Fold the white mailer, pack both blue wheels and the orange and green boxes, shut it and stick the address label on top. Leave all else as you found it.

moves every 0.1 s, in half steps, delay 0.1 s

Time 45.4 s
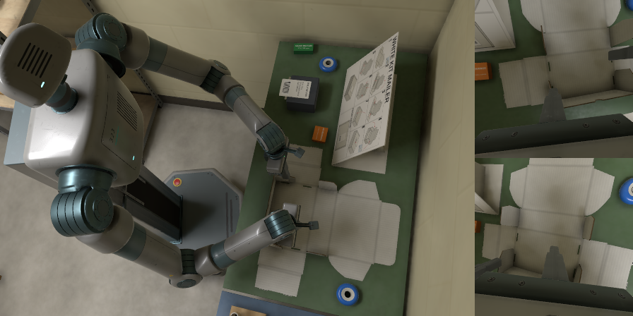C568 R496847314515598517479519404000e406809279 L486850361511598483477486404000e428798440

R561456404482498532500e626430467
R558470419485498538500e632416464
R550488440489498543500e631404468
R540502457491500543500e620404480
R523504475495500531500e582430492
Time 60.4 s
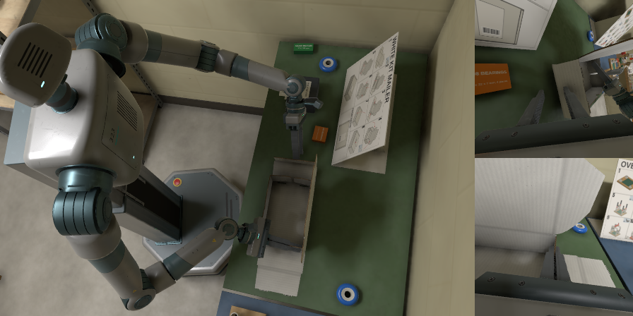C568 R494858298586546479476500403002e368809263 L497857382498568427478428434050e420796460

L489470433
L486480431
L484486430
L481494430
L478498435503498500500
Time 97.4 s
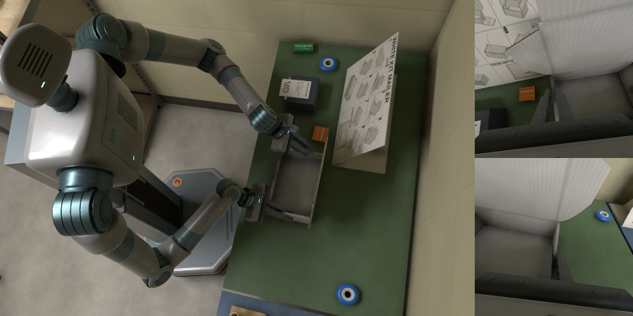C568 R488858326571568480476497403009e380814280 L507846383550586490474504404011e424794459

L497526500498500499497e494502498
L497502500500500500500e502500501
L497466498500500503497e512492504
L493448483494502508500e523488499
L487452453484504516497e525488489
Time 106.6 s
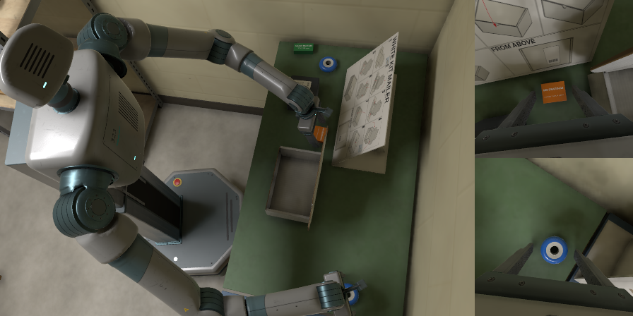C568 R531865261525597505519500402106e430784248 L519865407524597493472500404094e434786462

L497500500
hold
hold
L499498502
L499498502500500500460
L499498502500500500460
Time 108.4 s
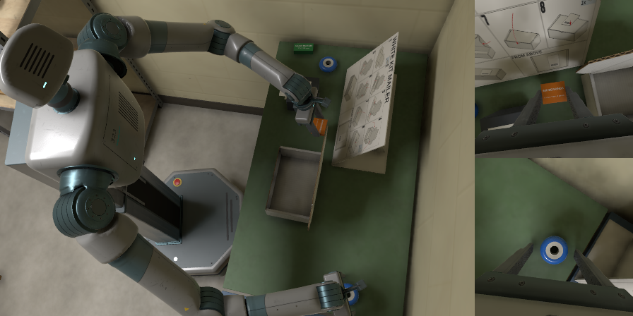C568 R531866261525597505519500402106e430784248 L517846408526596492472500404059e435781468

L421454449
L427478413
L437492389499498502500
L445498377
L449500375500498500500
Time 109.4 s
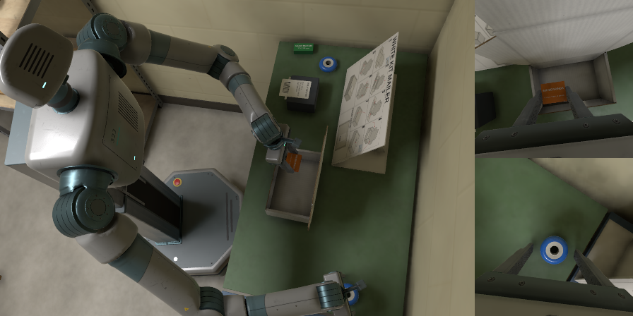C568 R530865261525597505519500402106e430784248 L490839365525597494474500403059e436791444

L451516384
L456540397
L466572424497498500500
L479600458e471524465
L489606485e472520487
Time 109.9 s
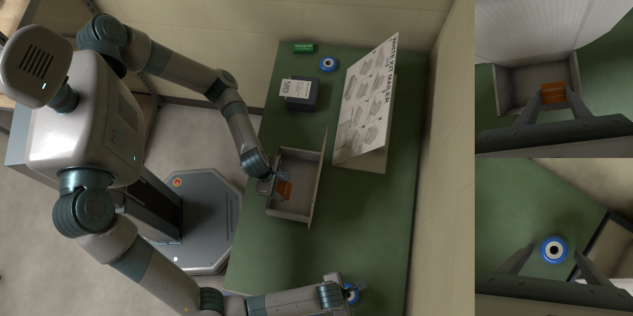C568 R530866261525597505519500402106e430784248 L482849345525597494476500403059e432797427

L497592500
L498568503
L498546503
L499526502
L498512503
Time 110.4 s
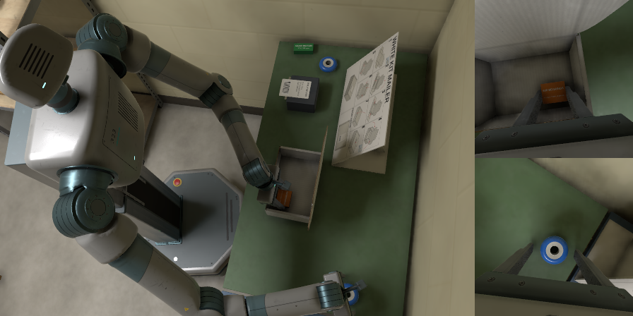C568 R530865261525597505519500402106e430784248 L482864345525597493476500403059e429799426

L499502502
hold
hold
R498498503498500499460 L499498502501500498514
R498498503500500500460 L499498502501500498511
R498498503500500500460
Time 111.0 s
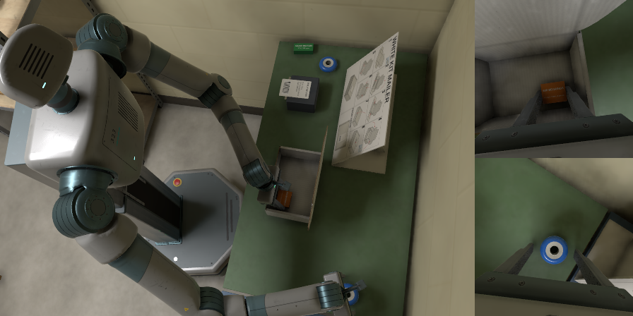C568 R530865261525597505519500402091e430784248 L482865345525597493476500403073e428800426

R497496500500500500490
R497496500500500500490
R497496500500500500490 L497492500
L497478500
R499486502 L497440500
R499468502 L499400504
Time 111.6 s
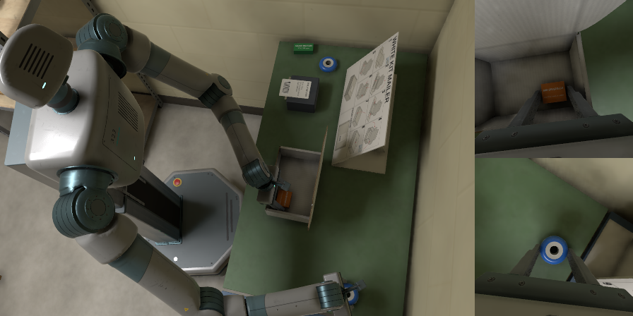C568 R530865261525597505519500402070e430784248 L482861345526596494476500403070e429799426

R498430503 L502376518500496500500e537474514
R494400505 L505376541500490500500
R474386519500504500500 L510408576502478501500
R452396537500506500500 L515442609502468501500
R425426557500510500500 L518474633502460501500
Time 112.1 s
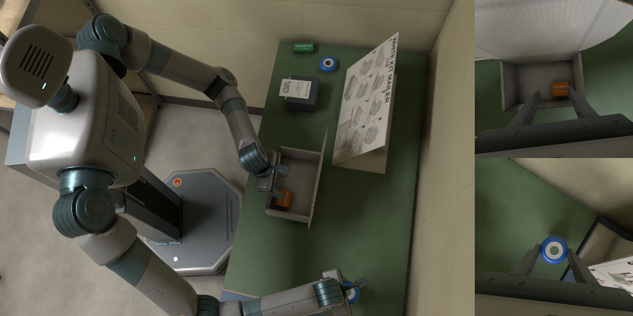C568 R529849262526596504517500402070e428781243 L483841352526596495483500401070e434796431

R406454570500512500500 L519490642500458500500
R394476579500514503500 L520496644500458500500e473496586
R390486581500514503500 L520498644500458500500e474492585
R392490582502516501500 L521498643500458500500
R392492582502516501500 L521500643500458500500
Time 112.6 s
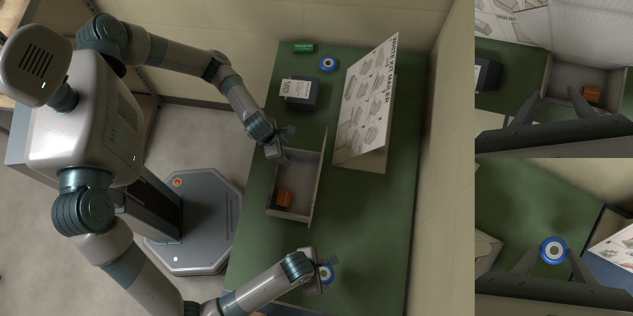C568 R509841277526596502508499400070e416785239 L488838382526597503514500401070e429795448

R392490582502516501500 L519500642502458501500
R394488586500516503500 L518498643503458500500
R407490596499516502500 L518498643503458500500e474482567
R429492606499516502500 L518498643501458498500
R465494618500516500500 L521498643500458500500
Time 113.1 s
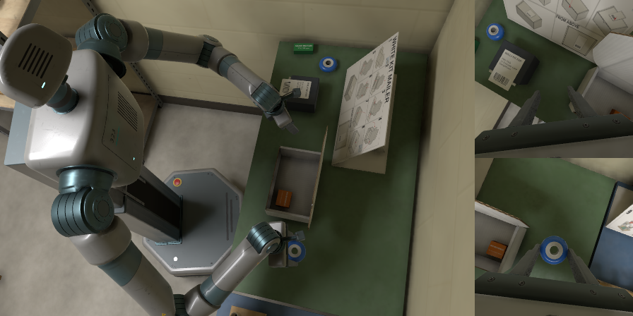C568 R487839298526596498495500400070e406796247 L494838415523597512546500411070e421792467

R499496625500516500500 L519500642500458500500
R524496628500516500500 L519500642500458500500
R539498628500516500500 L519498642501460498500
R543498626500516500500 L518498640501460498500e486474547
R543504622501514498500 L516496639501458498500e490472545
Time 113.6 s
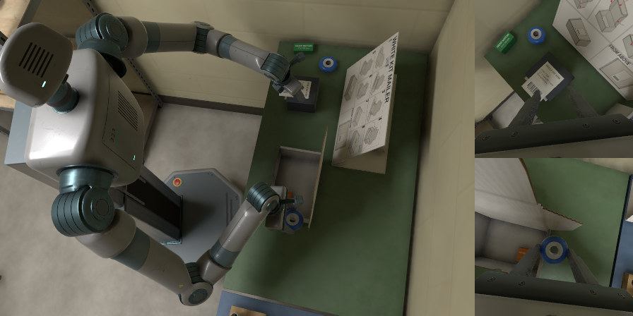C568 R492839325525597495483499402070e417803272 L499839445518597518571500429070e416788478

R539524611501512498500 L516496639503458500500
R531554594501510498500 L517496638500458500500
R520586561501508498500e502508556 L518496636500458500500
R508608530e484512526 L517496638501458498500
R501602506 L518496636503458500500
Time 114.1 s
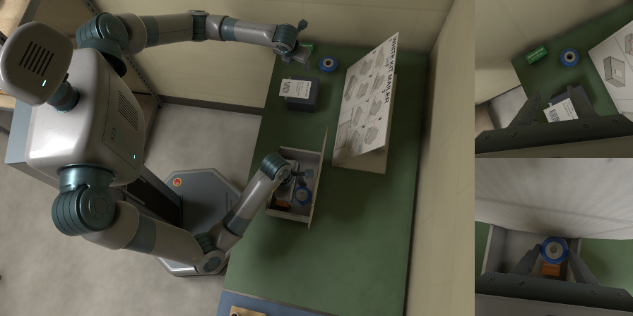C568 R498849343525597493476499403070e423804288 L503839472512597522588500452070e415783485

R497584498 L517498635503460500500
R496556495 L517506635503460500500
R496538495 L514522628501462498500
R498520496 L513556595501470498500
L506586556501482498500
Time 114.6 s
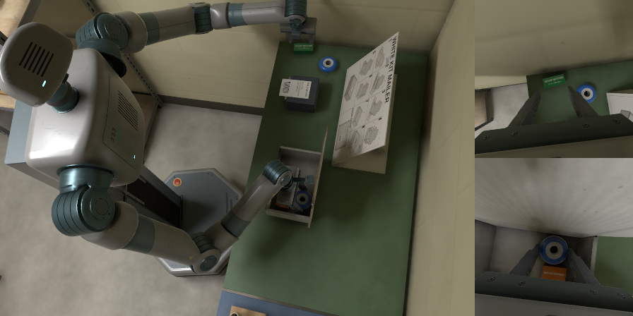C568 R498864343525597493475500403070e419806289 L507843503504597525598500482070e419778488

L502576521
hold
hold
hold
hold
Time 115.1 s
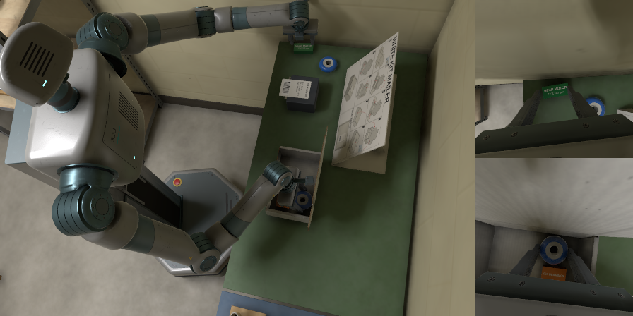C568 R498864343525597493476500403070e418806289 L508853506504597526599500485070e420780485

L498498499
hold
hold
R500498497 L498496496
L499496494
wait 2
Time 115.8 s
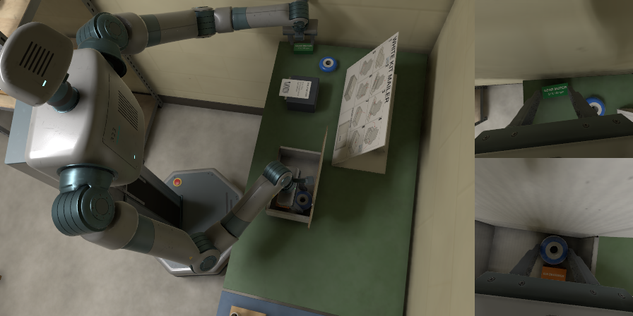C568 R498864343525597493476500403070e419806289 L508853506504597526599500485070e420780485

hold
R498498499500500500514 L497496498500500500540
R498498499500500500512 L497496498500500500540
L498496499500500500539
hold
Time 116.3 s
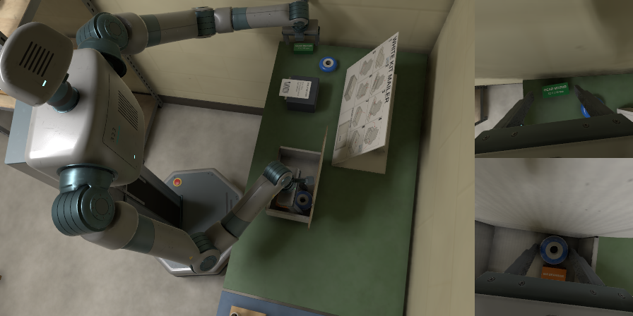C568 R499864343525597493476500403082e419806289 L508853505504597526599500485114e420780485

L498502499
R497492498 L498526499500496500500e511500491
R497480498 L498552499500492500500
R500444497 L498560499
R500410497 L498554499
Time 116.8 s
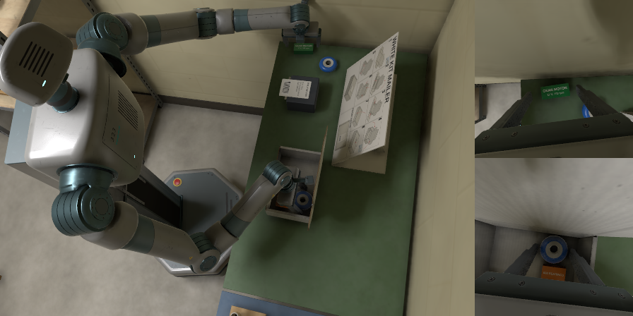C568 R498863343525597493476500403082e419806289 L508858506503597525599500488114e421780483

R496384492500498500500 L497536498
R487380483500492500500e530482479 L498524499
R474392461497482498500e519482450
R460408439496472495500 L498504496
R446430417495464494500 L498498496
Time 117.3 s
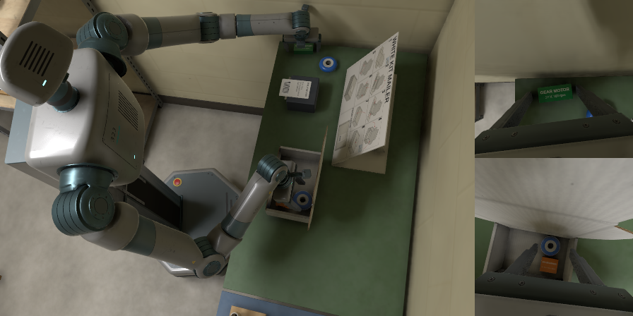C568 R495838338528596495484499401082e423803282 L508866506503597525599500489114e423782480

R439444407495458494500
R435454402495454494500
R433458401495454494500
R433458401495454494500
R433458401493454493500
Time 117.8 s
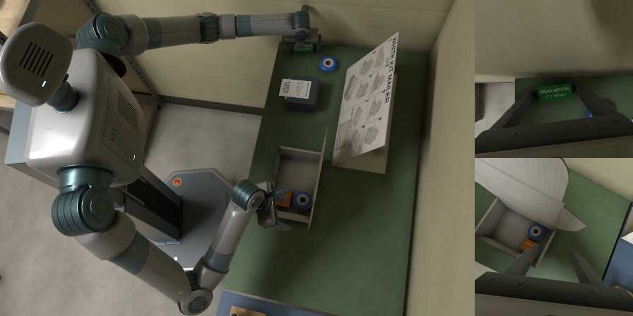C568 R483828320533594501513496401082e415799260 L508866506503597526599500489114e423782480

R433458401493454493500
R436462407495456494500
R453472435496468495500
hold
R491494491
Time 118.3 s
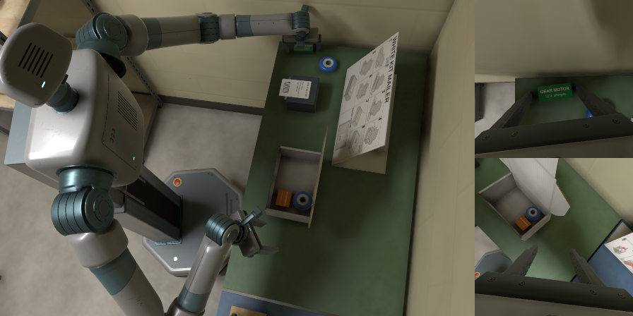C568 R471821302537592508541491409082e401785231 L508865505503597526599500489114e423782480

hold
hold
hold
L497496500500500500460
L497496500500500500460
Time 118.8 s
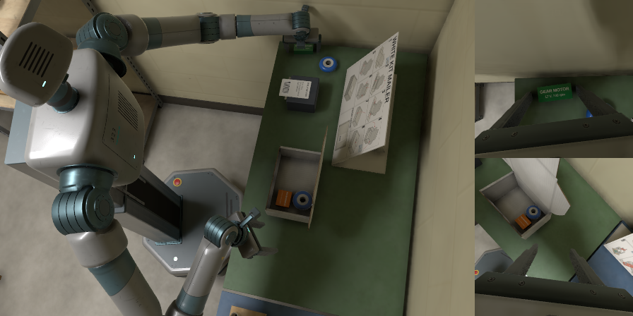C568 R471821302537593508542491410082e400784229 L508866505503597526599500489114e423782480

L498498499500500500460
L498498499500500500460
L498498499501500498490
L498498499500500500490
L498498499500500500490
hold
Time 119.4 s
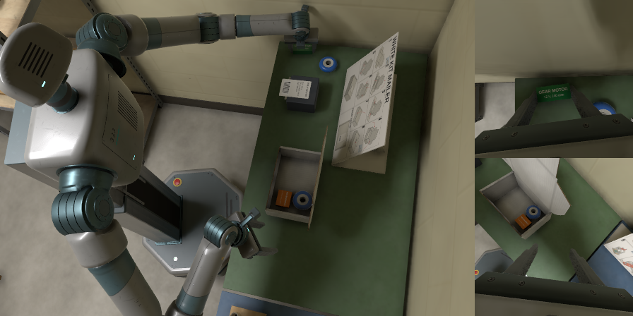C568 R471821302537593508542491410082e400784229 L508866506503597526599500489079e423782480

L498492499
L497480500
L497450500
L497410500
L497380490500504500500
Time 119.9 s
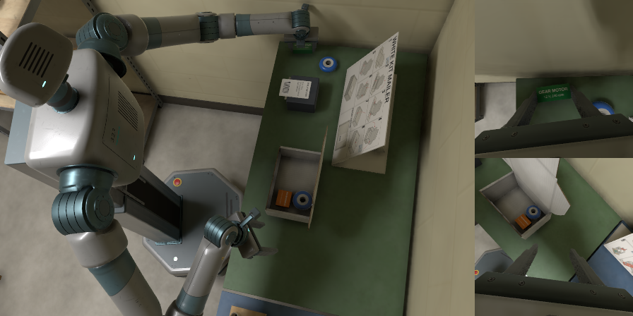C568 R471821302537593508542491410082e400784229 L508861505503597526599500488079e422781482

L495370472500510500500
L491390440500520500500e485484528
L487426405502534501500
L482462377500544503500
L480486360499550502500
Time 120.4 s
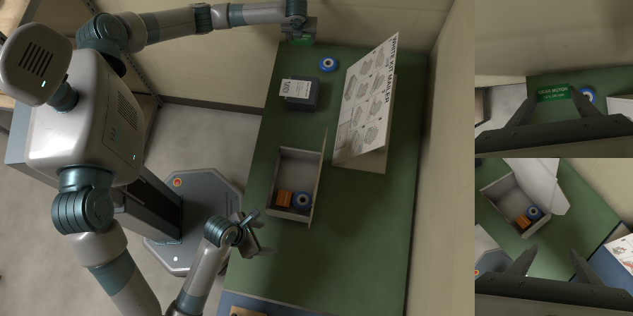C568 R471821302537593508542491410082e400784229 L507839495507596526597499475079e417779488

L479496357499550502500
L479498354499552502500
R498498499 L480498356499552502500e499520477
L479498354499552502500e505518476
L479498354497552500500
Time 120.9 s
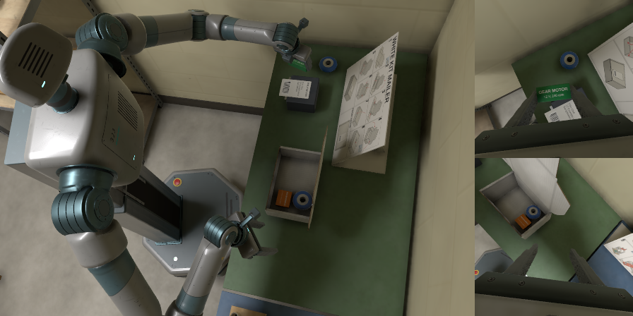C568 R471821302537593508542491410082e400784229 L503838468515596522583500444079e415784485

L479498354497552500500
L480498356498552499500
L480498356500552500500
L480498356500552500500
L479498354499552502500e532514452
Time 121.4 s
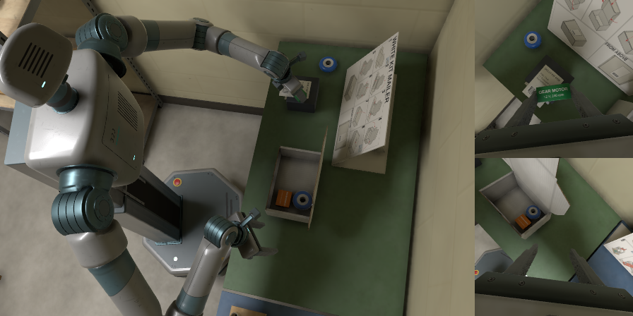C568 R471821301537593508542491410082e400784229 L498839434522596514553500415079e418789475

L477498356499550502500e533512450
L477498356499550502500
L477498356498550499500
L477498356498552499500
L476498358498552499500
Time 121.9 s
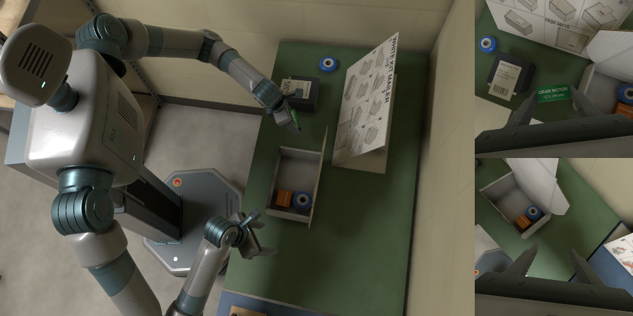C568 R471821301537593508542491410082e400784229 L493839404526597505518500402079e424792463

L476498358500552500500
L477512363499548502500
L479534374499544502500e528508434
L484568402498534499500e509512450
L489600443498522499500
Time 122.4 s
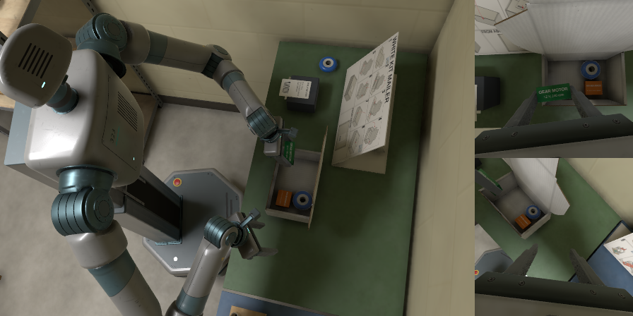C568 R471821301537593508542491410082e400784229 L489841377525597497485500401079e430794451

L492610477
L495596497
L498570503
L498548503
L498528503
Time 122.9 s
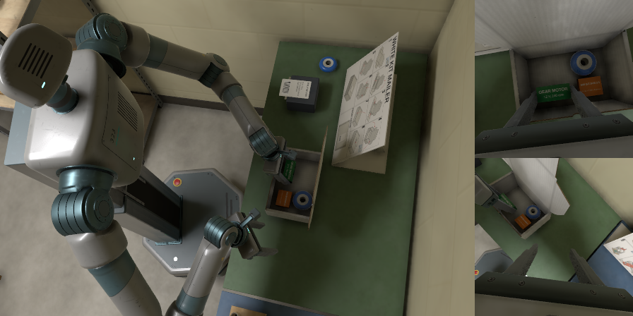C568 R471821301537593508542491410082e400784229 L488861369525597494476500403079e426797446

hold
hold
hold
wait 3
L499498504
L498498506
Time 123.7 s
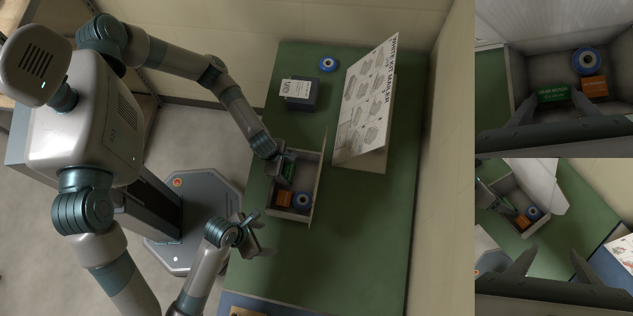C568 R471821301537593508542491410082e400784229 L488865369525597494476500403079e425798445

hold
hold
hold
L497498500500500500514
L497498500500500500511
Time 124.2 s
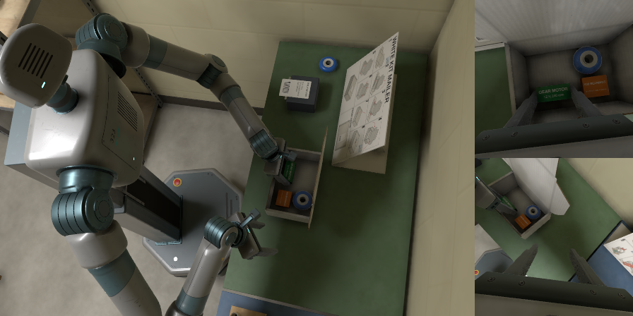C568 R471821301537593508542491410082e400784229 L488865370525597494476500403079e425798446

hold
hold
L499498502
L499492502
L499478502
L499440502
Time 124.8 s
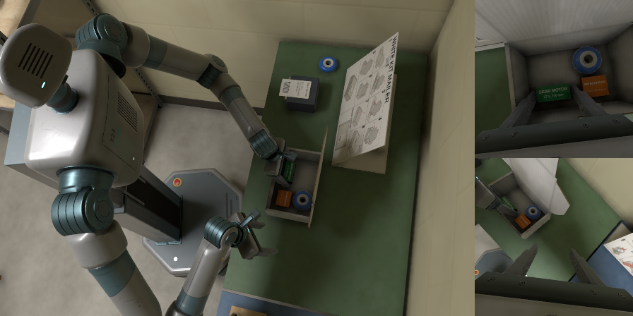C568 R471821301537593508542491410082e400784229 L488864370525597494476500403090e425798446

L499402504
L506378516e539470521
L513378534e541462532
L530408565
L543442595
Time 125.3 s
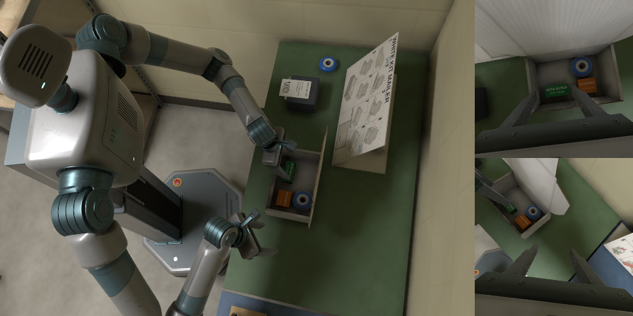C568 R471821301537593508542491410082e400784229 L490842374526596493476500403090e431792451

L554472617
L558488625
L557496627
L557498627
L556498628
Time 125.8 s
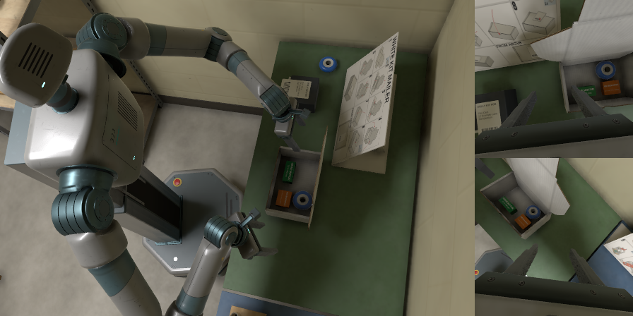C568 R471821301537593508542491410082e400784229 L502839399525597494476500403090e431785468

L554496627
L549498631
L543498632
L541498632e487458560
L539498631
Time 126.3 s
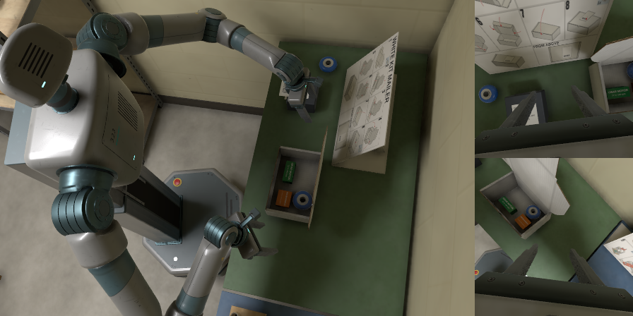C568 R471821301537593508542491410082e400784229 L514839427525597493476500403090e428776482

L538496633
L538498633
L538498633
L538498633
L538496633
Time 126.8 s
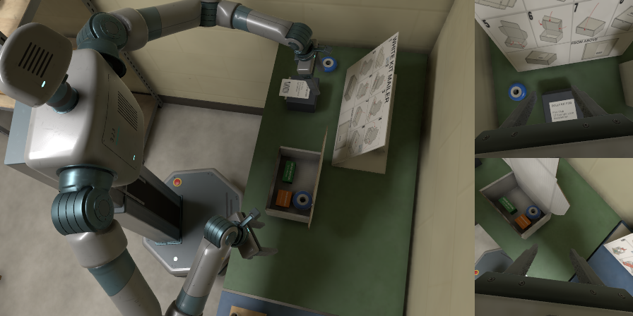C568 R471821301537593508542491410082e400784229 L523839455525597493476499403090e427769491

L536498632
L536506629
L534522620
L524558591
L515588555
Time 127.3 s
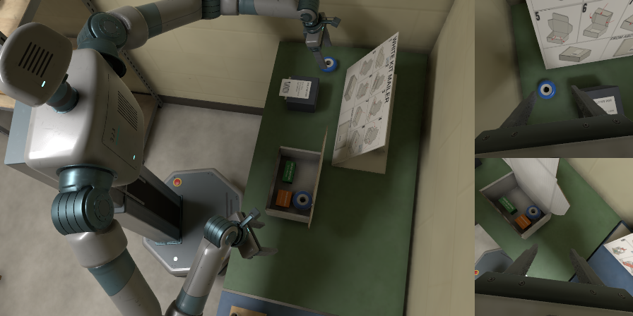C568 R471821302537593508542491410082e400784229 L530841479525597493476499403090e429764492

L504576522
L500544507
hold
hold
hold
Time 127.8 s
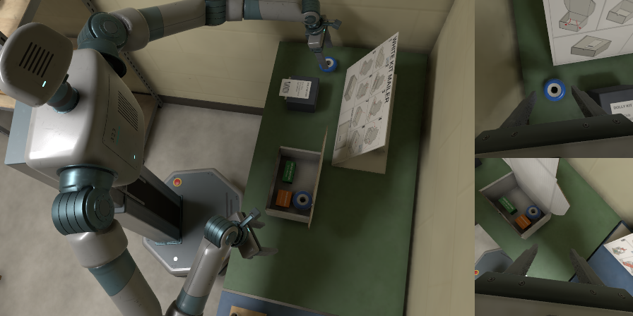C568 R471821301537593508542491410082e400784229 L532853484525597493476500403090e432767487

hold
hold
hold
L499496494
hold
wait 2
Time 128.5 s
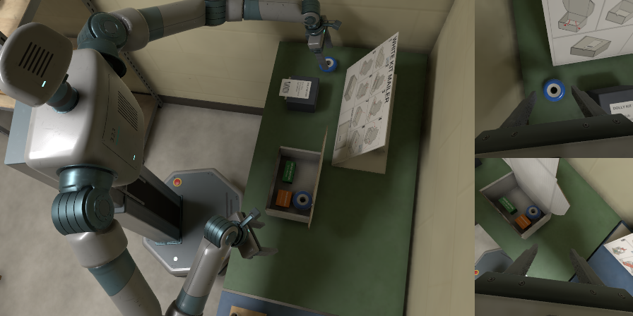C568 R471821301537593508542491410082e400784229 L532853484525597494476500403090e432767487

hold
L498526499500500500516
L500554497
L500566497
L500554500
L497536500
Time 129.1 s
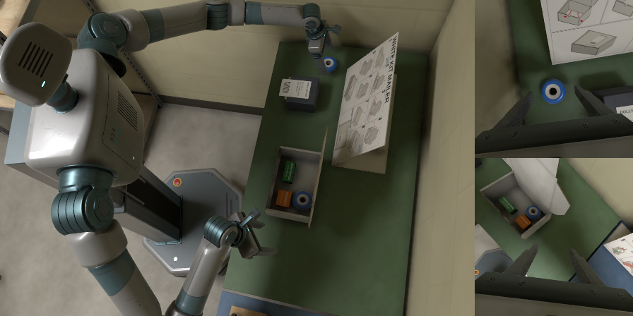C568 R471821301537593508542491410082e400784229 L532861484525597493476499403106e435770482

L497524500
hold
L498504499
hold
hold
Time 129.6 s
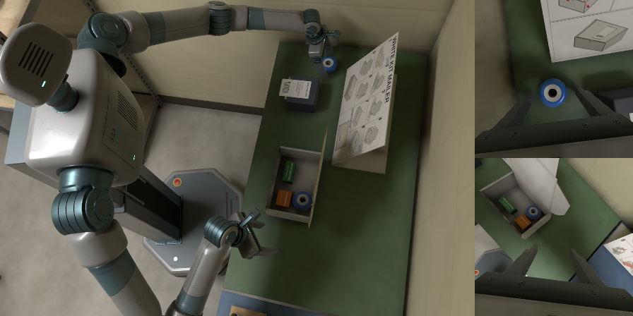C568 R471821301537593508542491410082e400784229 L532866484525597493476500403106e435771480

L497498500500500500460
L497498500500500500460
L497498500500500500460
L498496499501500498460
L498496499501500498490
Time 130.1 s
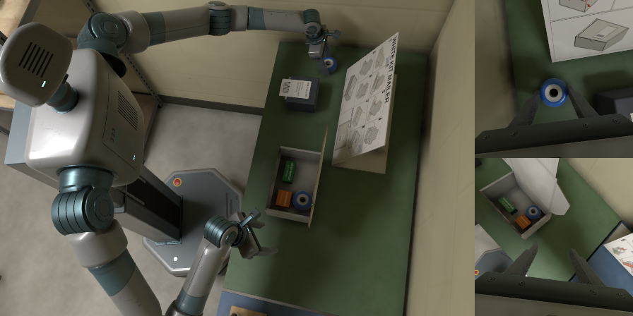C568 R471821301537593508542491410082e400784229 L532866484525597494476500403070e435771480

L498496499500500500490
L496498499500500500490
hold
L498490499
L497480500
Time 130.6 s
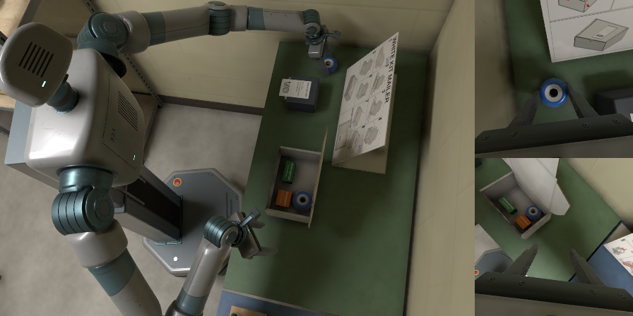C568 R471821301537593508542491410082e400784229 L532866484525597494476500403070e435772480

L498450499
L498412499e486470544
L495382489e480460555
L489370475
L479390443
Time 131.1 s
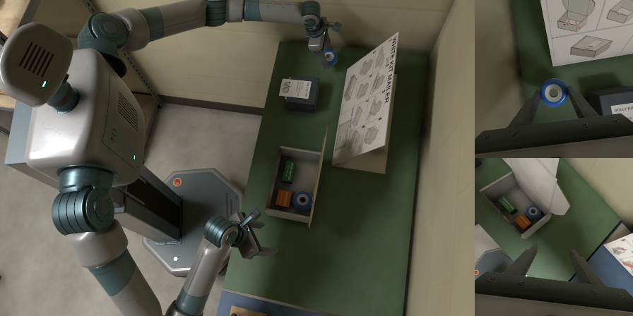C568 R471821302537593508542491410082e400784229 L532848483526596494476501403070e431766490

L471424410
L463460383
L459484368
L456494363
L456498363
